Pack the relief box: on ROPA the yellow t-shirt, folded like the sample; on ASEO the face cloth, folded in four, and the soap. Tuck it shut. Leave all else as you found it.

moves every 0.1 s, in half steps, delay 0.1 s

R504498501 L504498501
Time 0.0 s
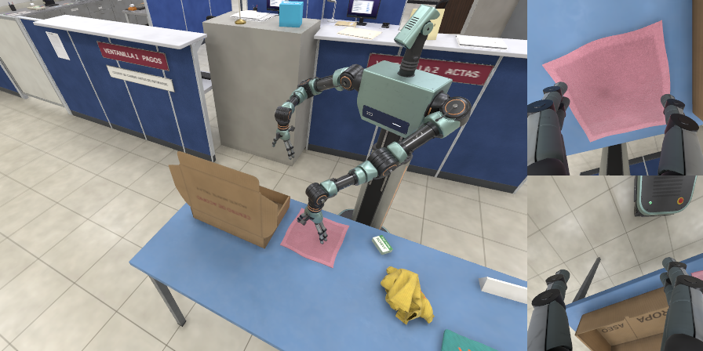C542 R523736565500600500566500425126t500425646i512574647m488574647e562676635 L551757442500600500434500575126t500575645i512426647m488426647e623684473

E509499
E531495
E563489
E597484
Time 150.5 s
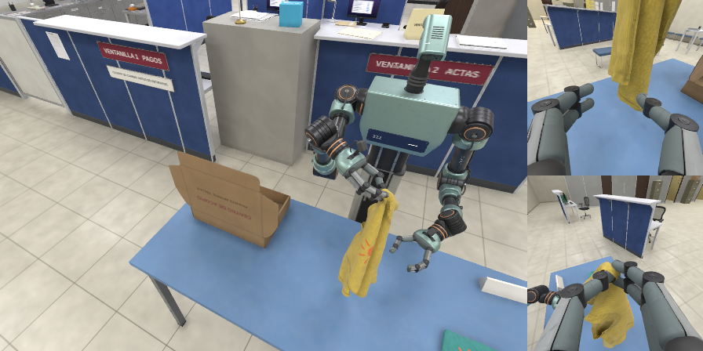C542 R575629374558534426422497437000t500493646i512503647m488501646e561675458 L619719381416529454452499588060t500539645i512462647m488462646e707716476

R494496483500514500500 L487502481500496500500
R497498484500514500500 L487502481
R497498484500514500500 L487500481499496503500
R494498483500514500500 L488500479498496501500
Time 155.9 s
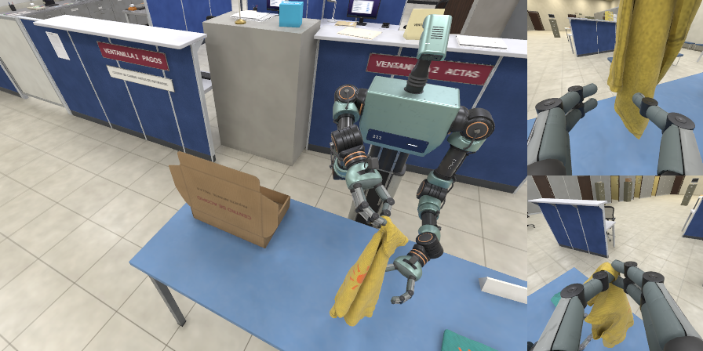C542 R568629353520534408403497478000t500493646i512503647m488501646e577672452 L597723354422521441439500580046t500532645i512469646m488468646e680716460

L470504485498498505500t500501500i500500501m500500501
L471504484497498503500t500502501m500499501
L471504483
L473504482m500499500
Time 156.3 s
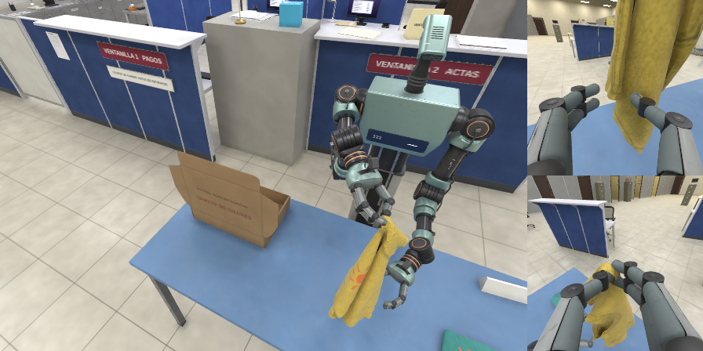C542 R568629354520534408403497478000t500493646i512503647m488501646e577672452 L591725350422517439438500579044t500531645i512470647m488470647e675714457

L474502479500498500500t500501500
L474504479
L475504481
L486502490
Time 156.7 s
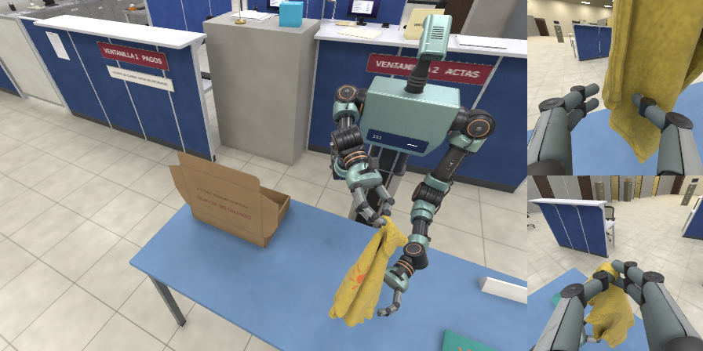C542 R568629354520534408403497478000t500493646i512503647m488501646e577672452 L585726345423517439438500578046t500532646i512470647m488469647e670712451

hold
hold
hold
hold
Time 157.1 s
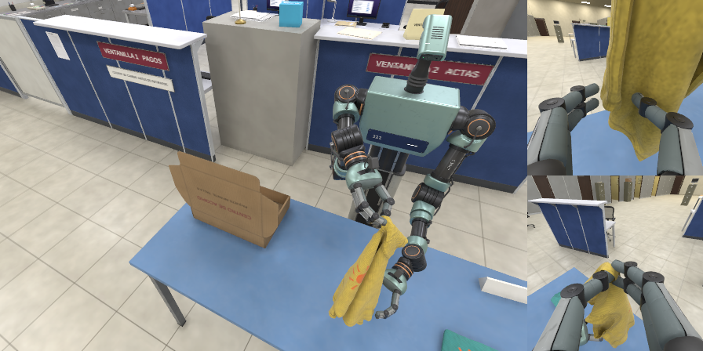C542 R568629354520534408403497478000t500493646i512503647m488501646e577672452 L584726344423517439438501578046t500532646i512470647m488469647e669711449

hold
hold
hold
hold
Lt500495500i500506500m500505500
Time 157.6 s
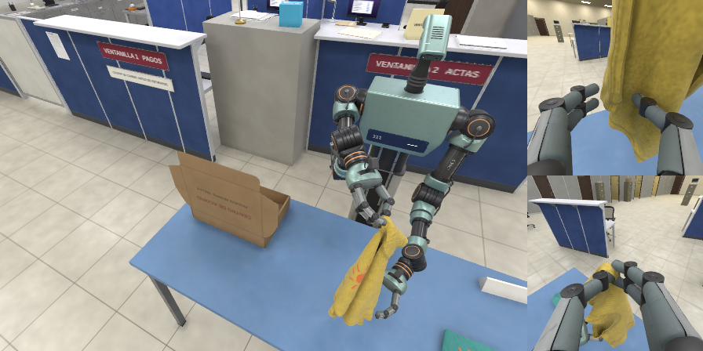C542 R568629353520534408403497478000t500493646i512503647m488501646e577672452 L584726344423517439438501578046t500532646i512470647m488469647e669711449

hold
Lt500495500i500506500m500506500
Lt500495500i500506500m500506500
Lt500495500i500506500m500506500
